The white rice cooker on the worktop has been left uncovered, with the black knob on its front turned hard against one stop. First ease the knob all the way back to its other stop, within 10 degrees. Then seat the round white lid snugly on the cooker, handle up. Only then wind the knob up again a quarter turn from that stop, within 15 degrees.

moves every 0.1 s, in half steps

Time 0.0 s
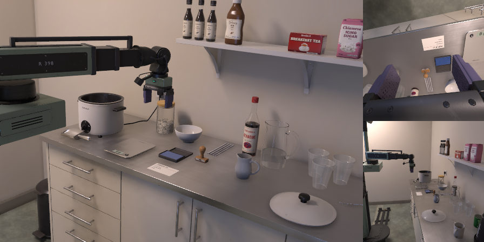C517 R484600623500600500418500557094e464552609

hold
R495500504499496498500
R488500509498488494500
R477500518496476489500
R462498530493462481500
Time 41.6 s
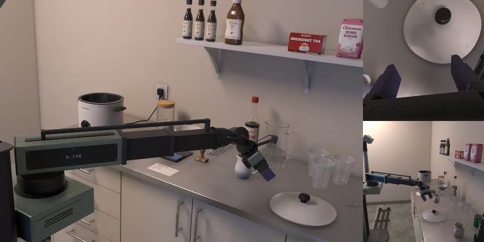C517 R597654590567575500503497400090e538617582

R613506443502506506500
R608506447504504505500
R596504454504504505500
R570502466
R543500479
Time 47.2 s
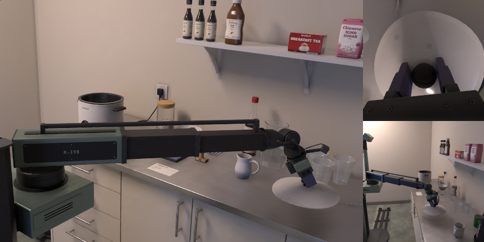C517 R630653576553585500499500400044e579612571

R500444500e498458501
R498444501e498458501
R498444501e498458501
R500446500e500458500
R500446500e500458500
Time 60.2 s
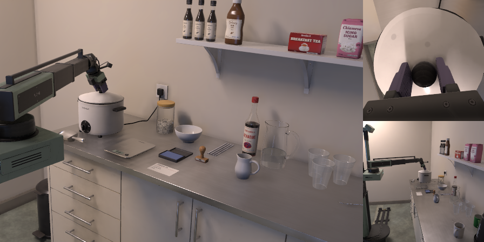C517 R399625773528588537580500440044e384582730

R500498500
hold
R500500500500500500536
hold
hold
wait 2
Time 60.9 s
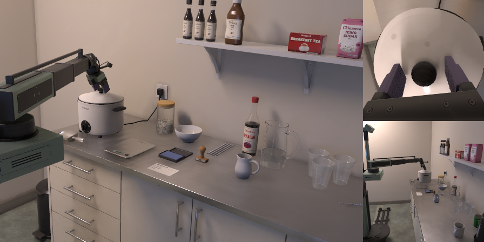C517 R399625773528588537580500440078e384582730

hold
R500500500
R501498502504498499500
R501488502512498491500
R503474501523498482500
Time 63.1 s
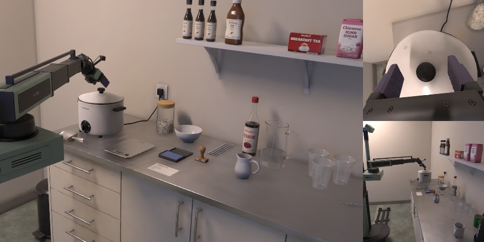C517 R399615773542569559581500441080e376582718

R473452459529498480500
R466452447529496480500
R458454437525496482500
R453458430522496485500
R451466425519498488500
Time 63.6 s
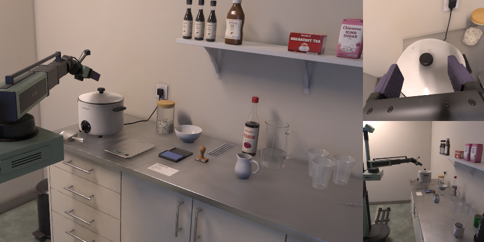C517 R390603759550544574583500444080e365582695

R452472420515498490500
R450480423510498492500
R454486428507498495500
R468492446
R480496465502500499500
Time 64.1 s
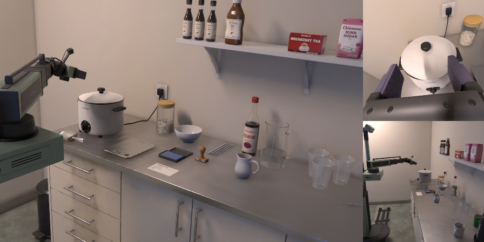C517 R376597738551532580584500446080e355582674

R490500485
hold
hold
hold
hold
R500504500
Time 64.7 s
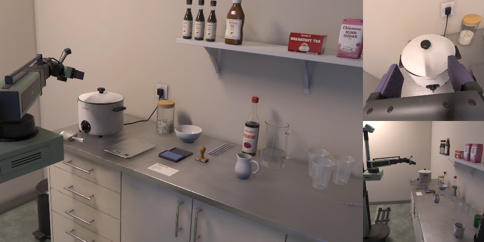C517 R375597736551532580584500446080e353582672

R500514500e500514500
R500524500e500524500
R500532500e500532500
R500540500e500538500
R500548500e501542502
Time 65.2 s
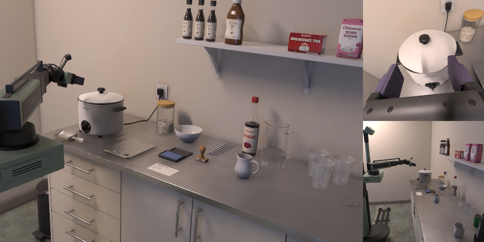C517 R375606736551532580584500446080e353589672

R500556500e501544502
R500556500e501544504
R500550500e501544502
R500550500e501542502
R500550500e501542502
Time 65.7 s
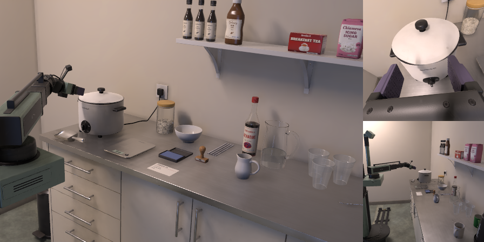C517 R375618736551534579584500446080e353601672

R500550500e501542502
R500548500e500542500
R500548500e500542500
R500552500e501542502
R500552500e501542502
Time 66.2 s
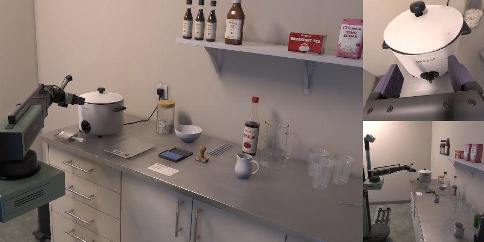C517 R375632736551534579584500446080e354614672

R500550500e501542502
R500548500e500542500
R500550500e500542500
R500550500e501544502
R500550500e501542502
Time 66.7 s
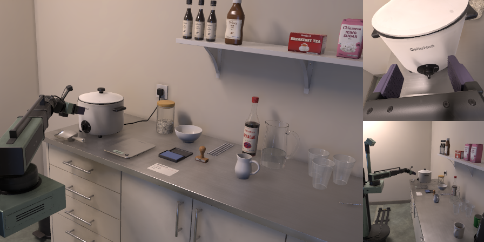C517 R375643736551534579584500446080e354626672

R500550500e499542503
R500548500e498542501
R500550500e498544501
R500548500e500544500
R500540500e498542501
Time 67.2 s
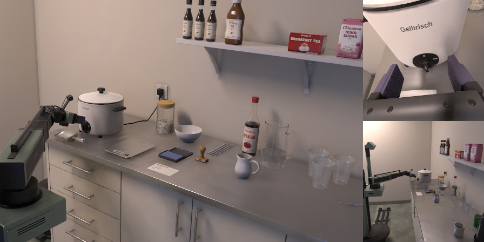C517 R375656736551533579584500446080e354639672

R500530500e497536499
R500518500e498520501
hold
hold
hold
hold
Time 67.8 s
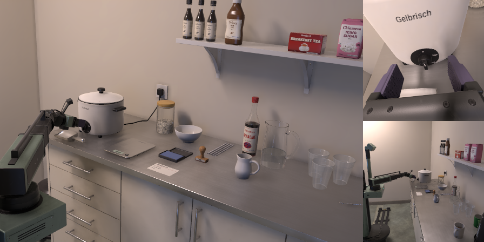C517 R375660736551532580584500446080e353644672

R504508509493500498467
R509518518484500498500
R515532528472502494500
R519542531460504492500
R517544526458506491500
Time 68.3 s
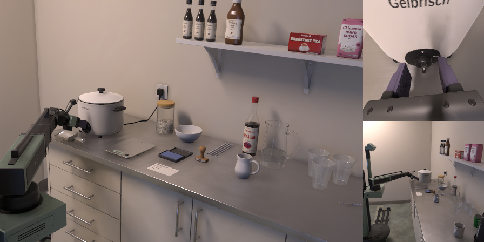C517 R378666741554545571583485446050e355644682

R514536514462506491500
R510524505472504494500
R507516502479504495500
R502508499488502496500
hold
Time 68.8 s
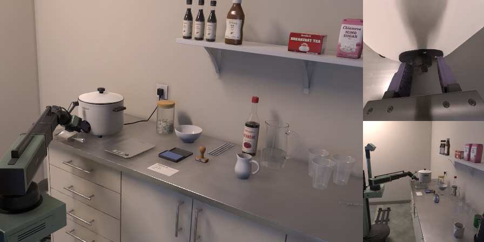C517 R380672743560557556579467449047e354644691

hold
hold
R500500500500500500481
hold
hold
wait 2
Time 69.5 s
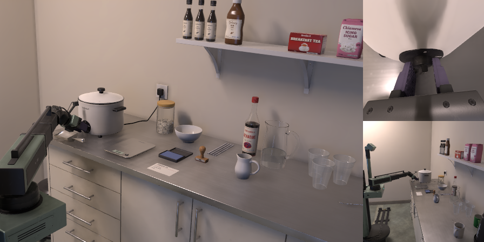C517 R380672743560557556579467449032e354644691

hold
R500500500501502502495
R500500500504500505500
R500500500511500511500
R500502500519500521500
R499502503524500529500
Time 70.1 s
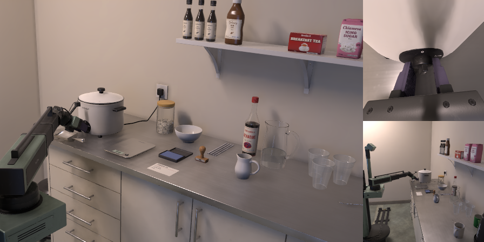C517 R380672743553557563583483446032e356644688

R499502503526500535500
R499500503526500539500
R496500501525500542500
R496500501521500543500
R498500501519498542500
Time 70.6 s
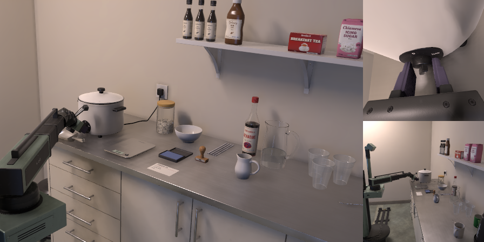C517 R379672744530557576581527448032e365644682

R498500501515498539500
R498500501509498529505
R500500500505498517500
R500500500504500509500
hold
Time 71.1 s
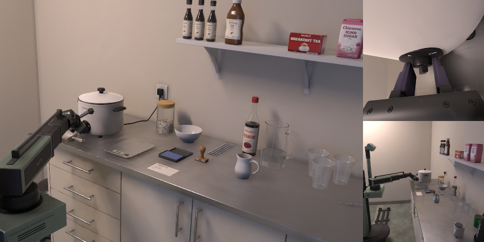C517 R379672744517557581574546452032e371644679

hold
hold
hold
R500500500500500500513
hold
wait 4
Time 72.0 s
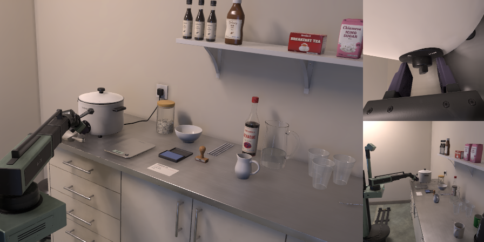C517 R379672744517557581574546452045e371644679

R500502500497502493500
R502502499494504479500
R502504499487502462500
R504502499477502447500
R504502499469502437500
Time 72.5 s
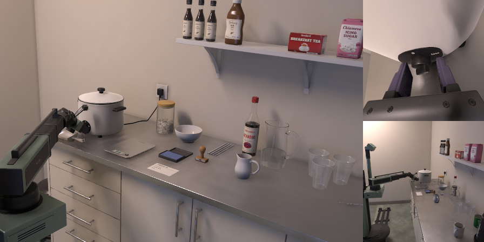C517 R380672743538558572583513446045e364644682

R504500499463502437500
R504498499462502448500
R503496497468502463500
R503498497480502476500
R500500500
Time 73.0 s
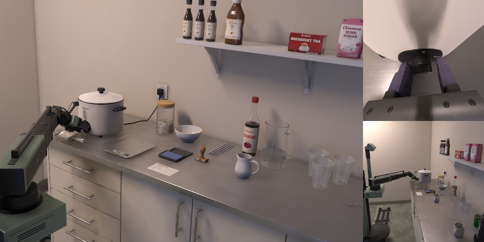C517 R380672743560557556579468448045e354644690

hold
hold
R500500500500500500482
hold
hold
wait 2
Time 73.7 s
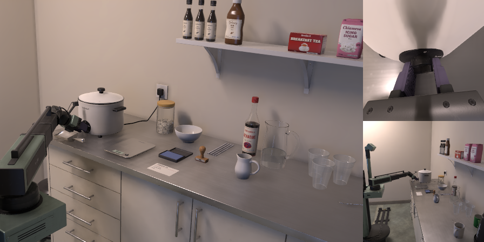C517 R380672743560557556579467448033e354644691

hold
hold
R500500500504500505500
R500500500509500512500
R499502503517500521500
R499502503524498529500
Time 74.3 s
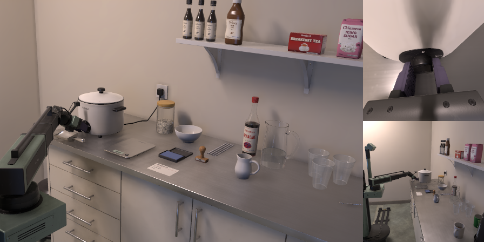C517 R380672743555558561582479447033e356644689

R499502503528500534500
R499502503528500538500
R496502501525500542500
R496500501521500543500
R498500501517498543500
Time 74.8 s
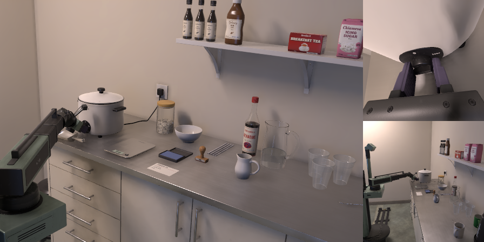C517 R379672744533557575582523447033e364644682

R498500501513496540500
R498500501509498529500
R500498500507498519500
hold
hold
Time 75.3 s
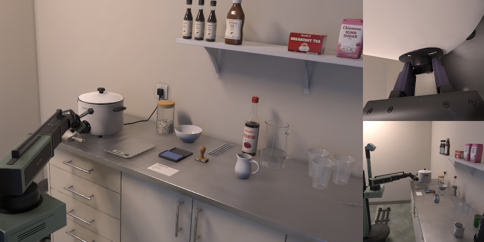C517 R379672744517557580574546451033e370644680

hold
R500500500500500500514
hold
hold
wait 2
R500500500
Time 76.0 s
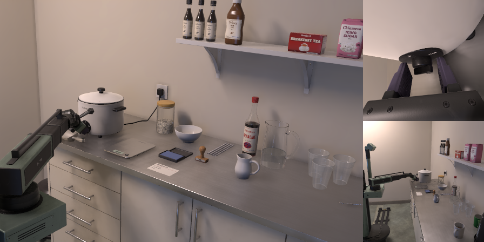C517 R379672744518557580574546451047e371644680

R502498499500502496500
R503496497501504487500
R502488493502506471500
R499476487505508457500
R494464479506510448500
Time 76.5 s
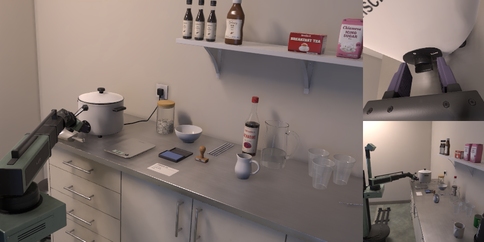C517 R379668742535549580581527448047e365644678

R485458472504508445500
R480458471503506452500
R480466478503504464500
R485478484503500480500
R493490494501500491500
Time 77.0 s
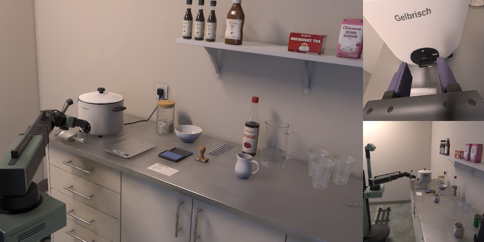C517 R375660736551532580584501446047e354644672

hold
hold
hold
R494496491502500499540
R488494481502500499540
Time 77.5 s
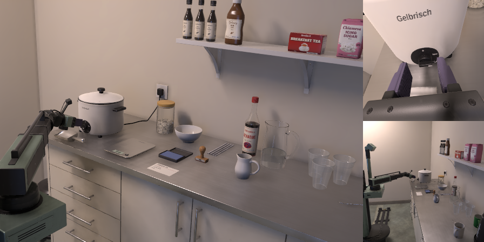C517 R374659734552531580584500445047e353644671

R479492468504500499540
R474490461505500496540
R478492466505500496536
R487494477
R494498490502500499500
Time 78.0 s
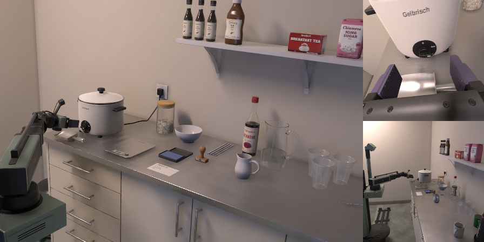C517 R369657726552527581584500445087e348644663

hold
hold
hold
hold
hold
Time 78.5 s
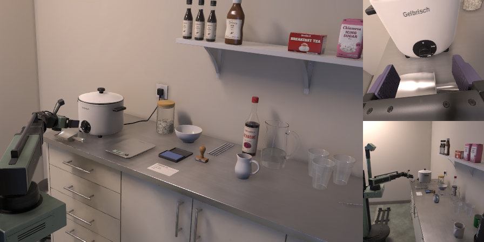C517 R369657726552527581584500446094e348644662

hold
hold
hold
hold
hold
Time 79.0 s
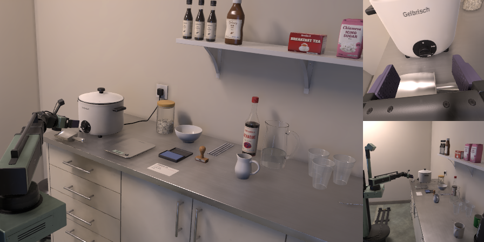C517 R369657726552527581584500446094e348644662

done
